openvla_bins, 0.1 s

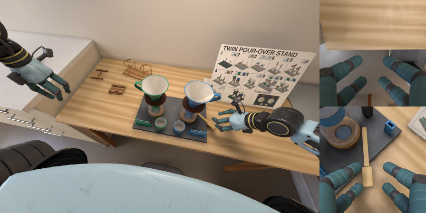R 284 63 529, -32 9 94, 82 -47 32, 30, tips 19 -23 131, 19 23 131, -19 23 131, -19 -23 131. L -378 -50 413, 0 54 84, 98 18 -12, 30, tips 18 23 131, 19 -23 132, -19 -17 131, -19 17 131. Base. Head 12 57. Camera 1342, 0 -54 -84

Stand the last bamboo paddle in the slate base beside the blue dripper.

125 127 129 128 128 125 70 128 128 128 128 128 128 128 128 128 128 128 128 128 128 128 128 128 128 68 128 128 128 128 128 128 128 128 128 128 128 128 128 128 128 128 128
